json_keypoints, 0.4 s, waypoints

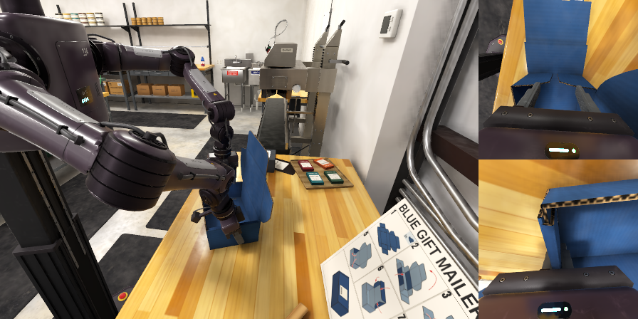R 502 -119 25, 34 1 -94, -5 100 0, 9. L 478 120 93, 0 0 -100, 100 1 0, 71. Base. Camera 414 -658 596, 14 88 -46, 99 -16 0
{"right": {"points": [460.7, -120.9, 138.0, 502.4, -133.5, 25.3, 500.9, -104.8, 25.2]}, "left": {"points": [478.2, 120.0, 212.6, 523.8, 120.4, 92.7, 433.2, 119.3, 92.5]}, "base": [0.0, 0.0, 0.000]}

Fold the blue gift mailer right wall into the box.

{"right": {"points": [460.9, -118.3, 131.5, 502.4, -126.6, 18.8, 501.5, -106.6, 18.7]}, "left": {"points": [466.4, 169.8, 243.0, 489.3, 181.5, 123.1, 444.1, 158.6, 122.9]}, "base": [0.0, -0.1, 0.000]}
